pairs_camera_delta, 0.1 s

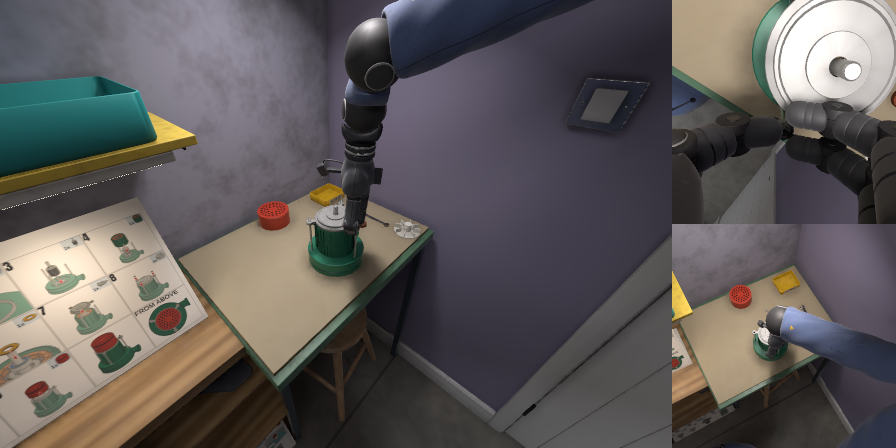R 41 3 626, -3 78 62, 19 -61 77, 2, tips 0 -13 159, 15 10 160, -15 12 161. Base. Head -8 36. Camera 536, 0 -80 -59

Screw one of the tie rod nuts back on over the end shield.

position x=+1 y=+0 z=+1 rotation rx=-0.5 ry=+8.5 rz=+7.0 grip=-1 thumb thumb_x=+0 thumb_y=+0 thumb_z=-1 index index_x=+0 index_y=+0 index_z=-1 middle middle_x=+0 middle_y=-2 middle_z=-2 | base forward=+0 left=+0 turn_left=+0.0 | head pan=+0.1 tilt=+0.0
